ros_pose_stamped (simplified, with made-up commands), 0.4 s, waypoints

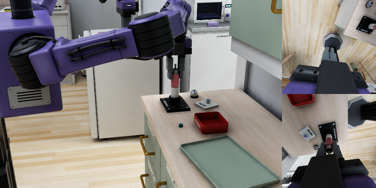R 508 -70 113, 0 0 -100, -99 14 0, 26. L 403 157 217, 0 0 -100, 0 -100 0, 5. Base. Camera 90 -1077 467, 26 89 -36, 96 -29 -2
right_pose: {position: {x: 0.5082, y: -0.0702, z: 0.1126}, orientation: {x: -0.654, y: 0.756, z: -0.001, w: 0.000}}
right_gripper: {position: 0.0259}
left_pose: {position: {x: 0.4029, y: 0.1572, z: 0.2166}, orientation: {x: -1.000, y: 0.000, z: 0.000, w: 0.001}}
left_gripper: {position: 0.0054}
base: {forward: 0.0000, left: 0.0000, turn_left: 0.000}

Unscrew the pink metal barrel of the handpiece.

right_pose: {position: {x: 0.5085, y: -0.0704, z: 0.1132}, orientation: {x: -0.530, y: 0.848, z: 0.000, w: 0.000}}
right_gripper: {position: 0.0359}
left_gripper: {position: 0.0000}
base: {forward: 0.0001, left: 0.0000, turn_left: 0.000}
